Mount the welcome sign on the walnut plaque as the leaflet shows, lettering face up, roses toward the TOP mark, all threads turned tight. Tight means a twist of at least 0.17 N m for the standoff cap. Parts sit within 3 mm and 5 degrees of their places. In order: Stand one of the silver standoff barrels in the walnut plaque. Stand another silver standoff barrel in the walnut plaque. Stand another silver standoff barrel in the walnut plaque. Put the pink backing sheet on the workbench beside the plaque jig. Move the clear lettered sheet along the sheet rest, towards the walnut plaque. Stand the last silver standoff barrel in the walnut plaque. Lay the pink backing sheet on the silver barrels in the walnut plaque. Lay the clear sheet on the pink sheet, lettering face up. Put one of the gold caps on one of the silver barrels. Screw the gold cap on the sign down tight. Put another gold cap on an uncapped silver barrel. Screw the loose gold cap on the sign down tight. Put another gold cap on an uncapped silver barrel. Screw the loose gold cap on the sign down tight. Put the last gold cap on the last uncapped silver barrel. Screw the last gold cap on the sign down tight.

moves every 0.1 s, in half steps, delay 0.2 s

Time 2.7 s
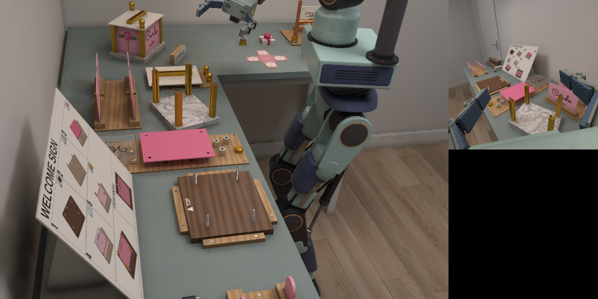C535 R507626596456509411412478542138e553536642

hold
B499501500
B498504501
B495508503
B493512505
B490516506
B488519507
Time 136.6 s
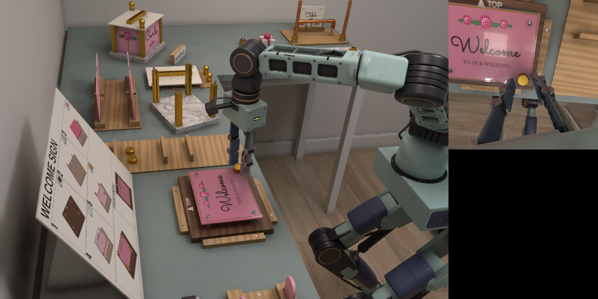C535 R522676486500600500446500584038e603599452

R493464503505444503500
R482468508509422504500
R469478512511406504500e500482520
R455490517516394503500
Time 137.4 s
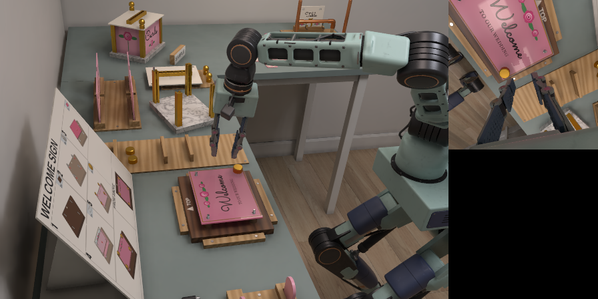C535 R513668490491599509400491499038e604592460

R447500519522388501500
R446498521527390498500
R444500521532388495500e476502528
R446500521536392493500e477506522
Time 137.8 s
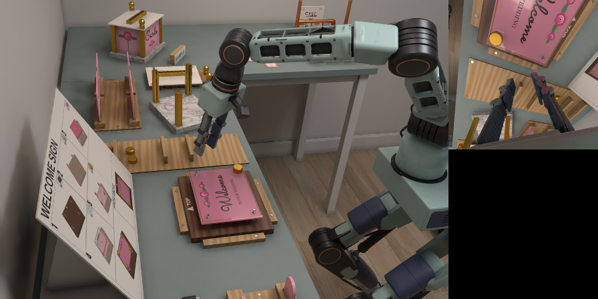C535 R501668494480597512435496424038e600589467

R444500523540392494500e479506522
R444500523540390494500e480502526
R444500521541390492500
R444500521542394493500
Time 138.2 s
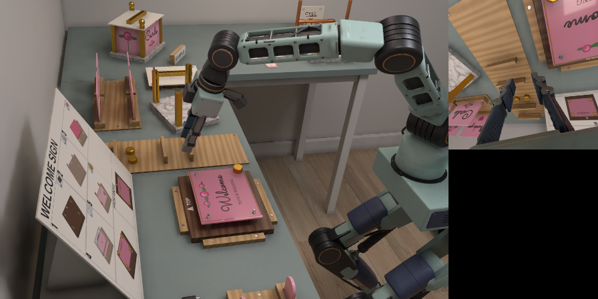C535 R487668500470594518522525406038e595590473

R445502519545394491500
R449508520548396488500
R453512521552398487500
R453516519556400485500e481516512
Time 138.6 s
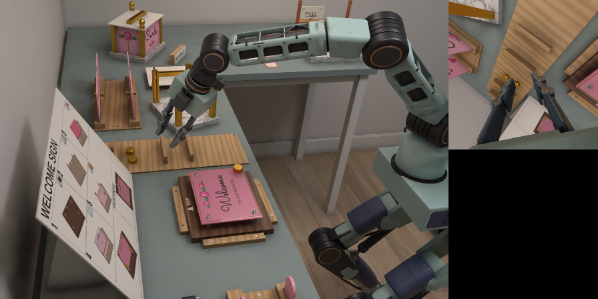C535 R476668504461590520581544462038e590590480

R456516515560402486500
R456518515560404486500
R459516518556410487500
R464514515548422488500
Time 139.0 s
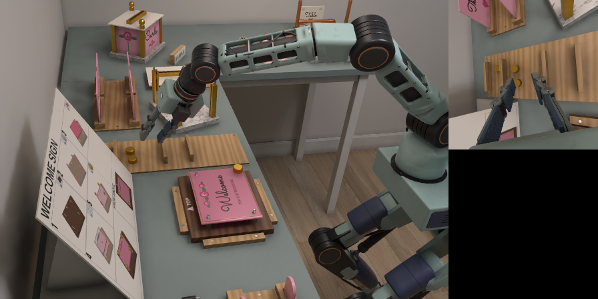C535 R467671507454585525586536535038e585594485

R471510510537438491500
R480508508528456496500
R489506504517472497500
hold
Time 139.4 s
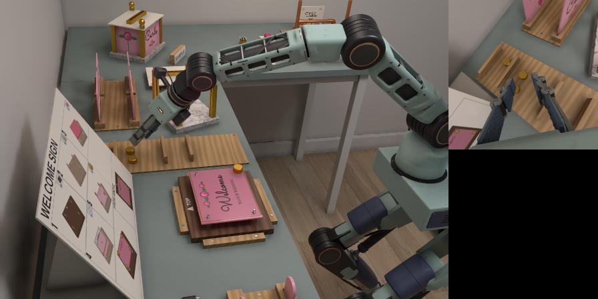C535 R459674511446580526551507586038e581595490

hold
R500498500
hold
R495508503
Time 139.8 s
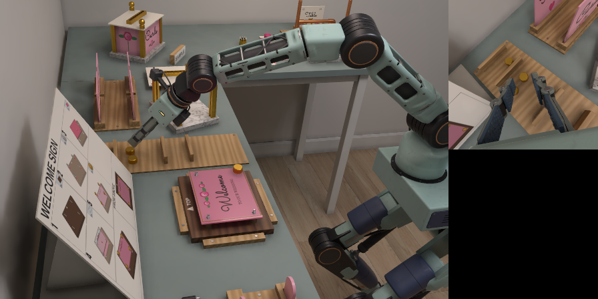C535 R457675511444579525540500592038e581595492

R489522506
R482532508
R478534509
R480530508
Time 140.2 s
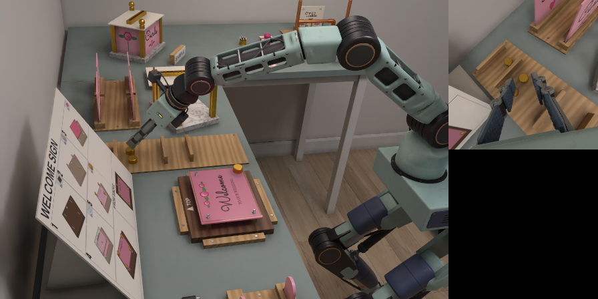C535 R456678512444579525540500591038e580597492

R482528506
R489520506
R493510503
hold
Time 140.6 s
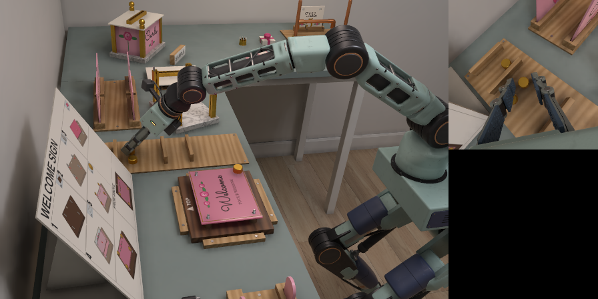C535 R452684514444579525541500591038e575603493

hold
R500498498500500500474
hold
R500500500
hold
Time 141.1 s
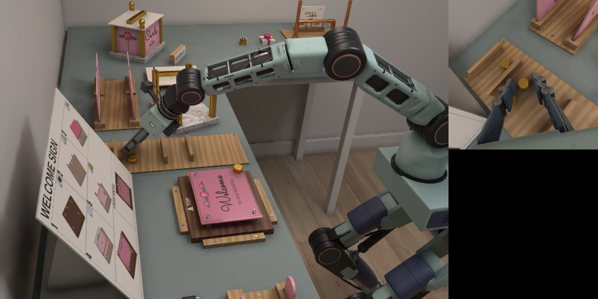C535 R451685514444579525541500591038e574604493

hold
hold
hold
hold
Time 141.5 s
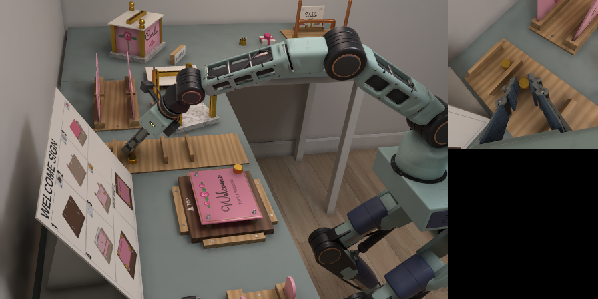C535 R451685514444579525541500591024e574604493

hold
hold
R500502500
R500504500
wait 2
R502472498
R507440495
R524416485500496500500
R543424470500490500500e551438491
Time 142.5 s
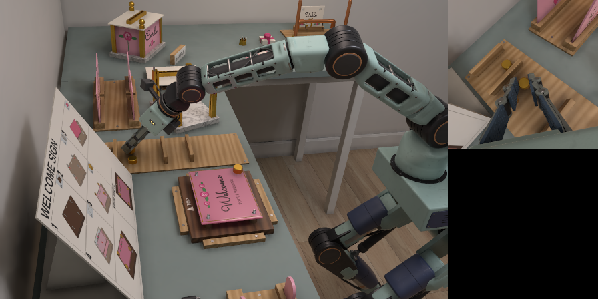C535 R451683514444579525541500591024e575603493

R565450455500484500500
R582482444500482498500
R587498439500480498500
R587500437500480498500
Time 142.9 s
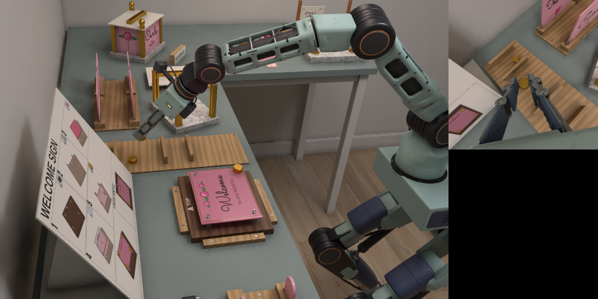C535 R463668506441578520532500595024e586590492

R589500437500478498500
R590500435500478498500
R590500435498480498500
R588500435498480498500
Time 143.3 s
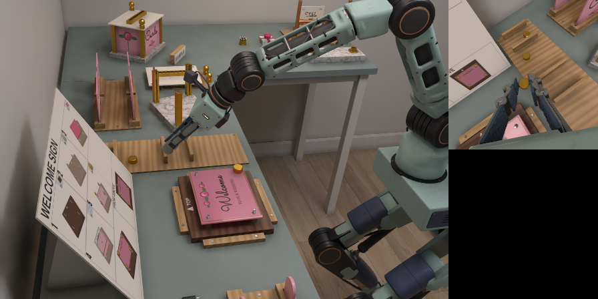C535 R482668492439578511517500599024e602578491

R587500437500478498500
R587500437500478498500
R587500437500480498500
R587500437500480498500
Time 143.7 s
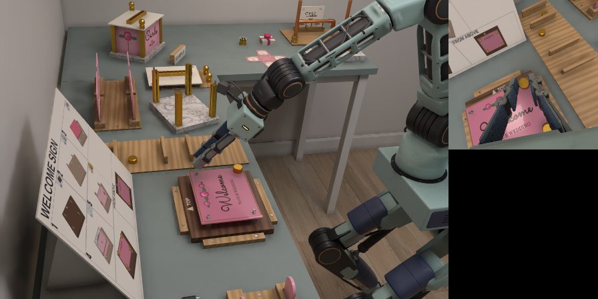C535 R499668480438578502503500600024e617570493

R587500437498480498500
R587500437498480500500
R587500437500478500500
R585500438500480498500
